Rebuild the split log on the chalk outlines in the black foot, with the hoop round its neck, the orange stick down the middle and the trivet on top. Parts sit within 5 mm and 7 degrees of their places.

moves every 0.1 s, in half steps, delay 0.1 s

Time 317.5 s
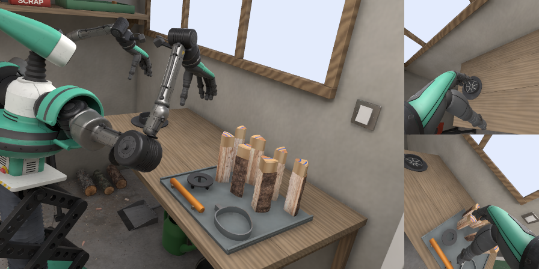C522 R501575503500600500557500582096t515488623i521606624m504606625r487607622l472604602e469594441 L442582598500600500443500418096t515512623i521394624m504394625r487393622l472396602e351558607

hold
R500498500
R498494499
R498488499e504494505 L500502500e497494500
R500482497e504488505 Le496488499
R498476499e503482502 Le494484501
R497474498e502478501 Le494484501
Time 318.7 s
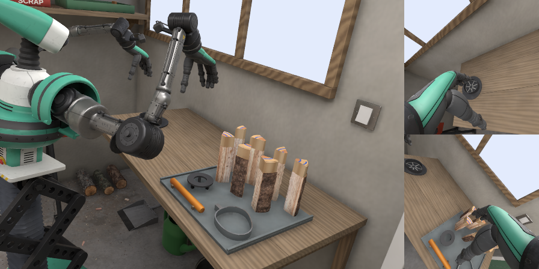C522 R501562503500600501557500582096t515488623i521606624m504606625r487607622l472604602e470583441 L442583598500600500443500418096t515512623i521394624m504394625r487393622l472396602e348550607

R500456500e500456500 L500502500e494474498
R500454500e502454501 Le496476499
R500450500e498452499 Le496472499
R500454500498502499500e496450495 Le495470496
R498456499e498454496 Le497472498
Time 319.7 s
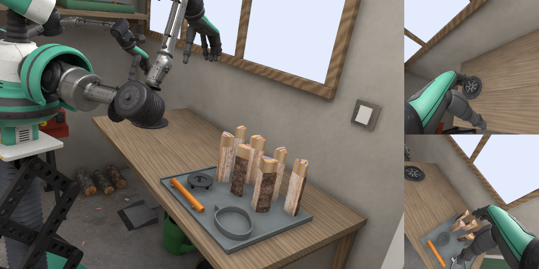C522 R501541503500600500557500582096t515488623i521606624m504606625r487607622l472604602e469560440 L443583598500600500443500418096t515512623i521394624m504394625r487393622l472396602e346536605

R500464500e495458494 Le500468497
R500466500e496462495 L500500500e500470497
R500470500e498468499 Le501476498
R501474498e500474500 L500500500e500484500
R501476498e500476500 L500498500e500486500
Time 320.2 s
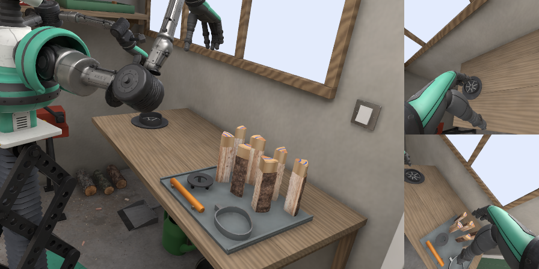C522 R501532503500600500557500582096t515488623i521606624m504606625r487607622l472604602e468551439 L443583598500600500443500418096t515512623i521394624m504394625r487393622l472396602e346530605

R500484500 Le500492500
R500486500 L500496500
R500492500
hold
hold
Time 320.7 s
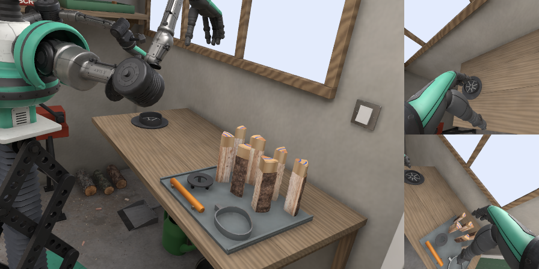C522 R501530503500600500557500582096t515488623i521606624m504606625r487607622l472604602e468549439 L443583598500600500443500418096t515512623i521394624m504394625r487393622l472396602e346529605

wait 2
B502494498
B507483494
B513468490
B518455486
B521445483
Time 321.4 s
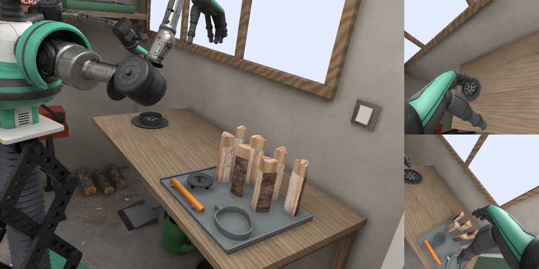C522 R507528499501600500558500581096t515488623i521606624m504606625r487607622l472604602e478548434 L451582595501600500441500419096t515512623i521394624m504394625r487393622l472396602e360529603

B523442482
B522443483
B520450484
B515460487
B510474491
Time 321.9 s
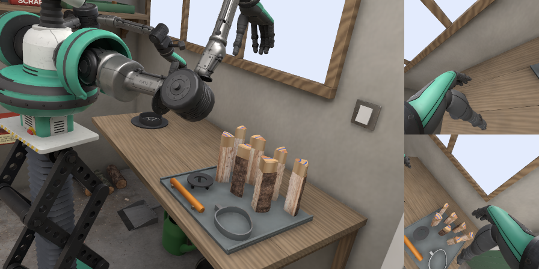C522 R539530482499600500563500578096t515488623i521606624m504606625r487607622l472604602e502548420 L488583581499600500437500423096t515512623i521394624m504394625r487393622l472396602e393528595

B504488496
hold
hold
hold
hold
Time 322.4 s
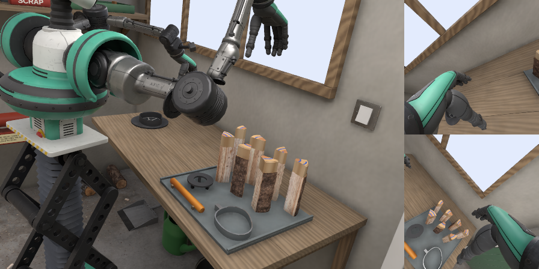C522 R542529479500600500564500577096t515488623i521606624m504606625r487607622l472604602e504548418 L492582579500600500436500423096t515512623i521394624m504394625r487393622l472396602e397528594

hold
hold
hold
hold
hold
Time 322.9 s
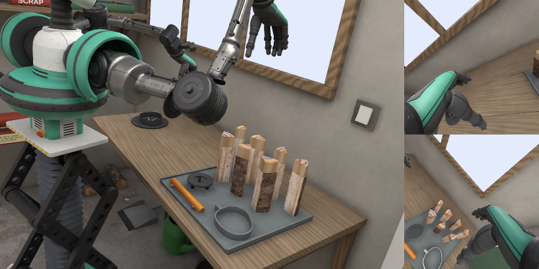C522 R543530479500600500564500577096t515488623i521606624m504606625r487607622l472604602e504548418 L493583579500600500436500423096t515512623i521394624m504394625r487393622l472396602e397528594

hold
R506506505500498500500 L493502512500498500500
R512514511500496500500 L484506525500494500500
R517520517500492500500 L466510549500488500500
R518522523500490500500 L452512572500482500500
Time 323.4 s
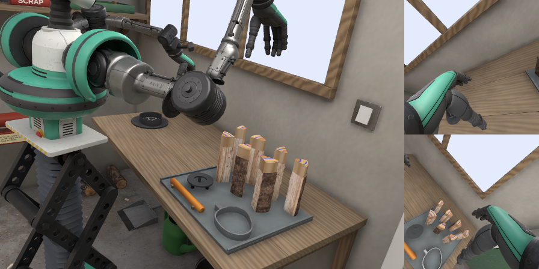C522 R544532481500600500562500579096t515488623i521606624m504606625r487607622l472604602e504549418 L489584584500600500439500421096t515512623i521394624m504394625r487393622l472396602e393529596

R522526531500490500500 L441516586500478500500e443506527
R525534536500488500500 L438518591500478500500e442506524
R532538538500486500500 L438518591500478500500e442506522
R535542541500484500500 L440518592500478500500e444508518
R536542542500484500500 L440518592500476500500
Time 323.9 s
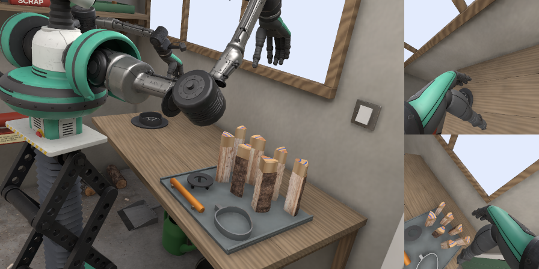C522 R550540488499600500554501584096t515488623i521606624m504606625r487607622l472604602e505548419 L476588604500600500453500412096t515512623i521394624m504394625r487393622l472396602e379531603

R536544542501484498500 L440518592500476500500
R535542543501484498500 L437518593499478502500
R535542543501484498500 L438518591500478503500
R535542543500484500500 L438518591502478501500e461510506
R535544543500484500500 L438518591500476500500e462510504
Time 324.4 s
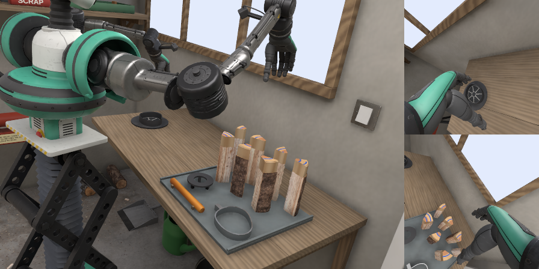C522 R559551499500600500541500591096t515488623i521606624m504606625r487607622l472604602e506542422 L460592627500600500472499404096t515512623i521394624m504394625r487393622l472396602e366535606

R535544543501484498500 L438518591500478500500e463508503
R535544543501484498500 L438518591500478500500e466512502
R534542542500482500500 L440516592503478500500e472512501
R534542542500482500500 L440516592501476498500e477510501
R535544543501484498500 L438520591500476500500
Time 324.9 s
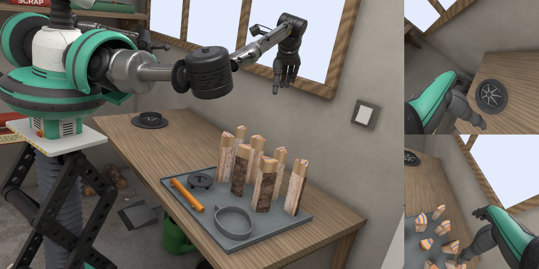C522 R568562510500600499527501596096t515488623i521606624m504606625r487607622l472604602e509533430 L445597651500600500491500400096t515512623i521394624m504394625r487393622l472396602e359538606

R534542545501484498500 L438518591500476500500
R534540542500484500500 L438518591502478501500
R530538540502486501500 L440518592502478501500
R525532533503488500500 L442516589502478501500e510508500
R520526527501490498500 L447516578500480500500
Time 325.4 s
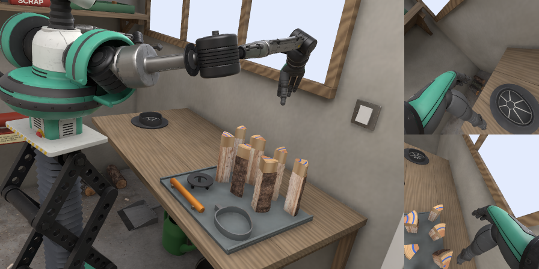C522 R577572520499600500514500599096t515488623i521606624m504606625r487607622l472604602e514529444 L430602674500600499511499401096t515512623i521394624m504394625r487393622l472396602e359542607

R516520519500492500500 L460510558501486498500
R512516514500494500500 L472506539503490500500
R507508508 L486502519
hold
L501500498500500500500
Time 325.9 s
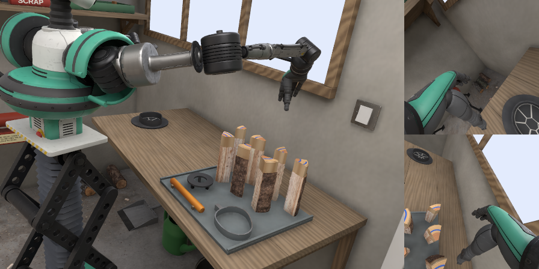C522 R580576524500600500509500600096t515488623i521606624m504606625r487607622l472604602e515529450 L422604686500600500521500402096t515512623i521394624m504394625r487393622l472396602e361543607

hold
hold
L500498500
hold
hold
L500498500
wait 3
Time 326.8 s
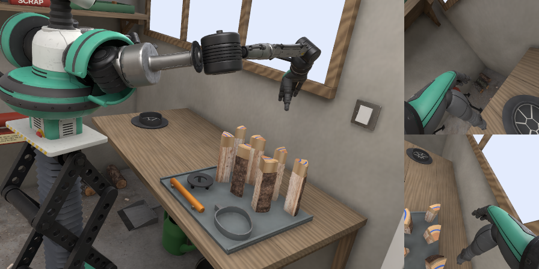C522 R580576524500600500509500600096t515488623i521606624m504606625r487607622l472604602e515529450 L422604686500600500521500402096t515512623i521394624m504394625r487393622l472396602e361543607

hold
Ri501500500r500492501l500499501
Ri502500500m501500500r500462496l502480507
Ri502500500m502500500r502437471l505448498
Rm502500500r502447450l507438471
Rr502474451l505459452
Rr501495473l502486462
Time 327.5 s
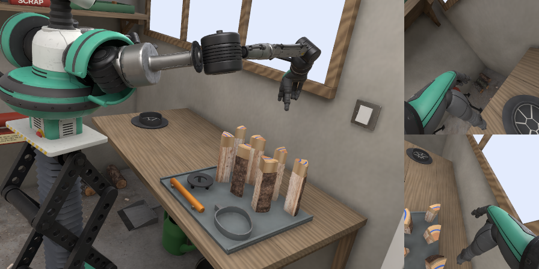C522 R580576524500600500509500600096t515488623i523606624m506606625r489540576l479539578e515529450 L422604686500600500521500402096t515512623i521394624m504394625r487393622l472396602e361543607

Rl500500482
hold
Rr500500498l501500498 B499498502
Rl501501499 B496492510
Rr500501499 L501498498 B492483521
